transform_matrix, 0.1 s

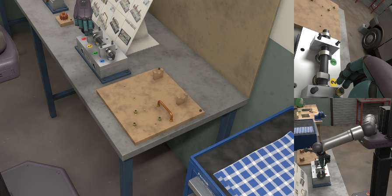R 504 178 115, 0 0 -100, -45 -89 0, 20, tips 15 29 125, 23 64 125, 6 65 125, -10 40 66, -21 39 60. Base. Camera -12 -1066 971, 41 60 -69, 84 -53 3
matrix: 0.893 -0.450 -0.002 0.504 -0.450 -0.893 0.005 0.178 -0.003 -0.004 -1.000 0.115; gripper: 0.020; thumb: 0.015 0.029 0.125; index: 0.023 0.064 0.125; middle: 0.006 0.065 0.125; ring: -0.010 0.040 0.066; little: -0.021 0.039 0.060
base: 0.000 0.000 0.000

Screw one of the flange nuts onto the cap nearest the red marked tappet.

matrix: 0.991 0.135 0.002 0.503 0.135 -0.991 -0.004 0.179 0.001 0.004 -1.000 0.116; gripper: 0.021; ring: -0.010 0.040 0.065
